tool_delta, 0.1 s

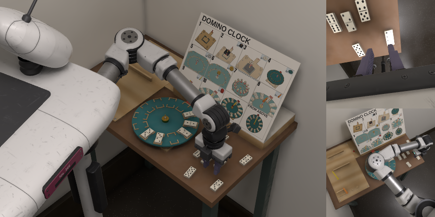R 132 1349 1093, 0 100 0, 73 1 -68, 32. Base. Camera 1422, -1 70 71, 100 2 0

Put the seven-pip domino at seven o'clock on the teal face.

R500524525500501499500 B500500500
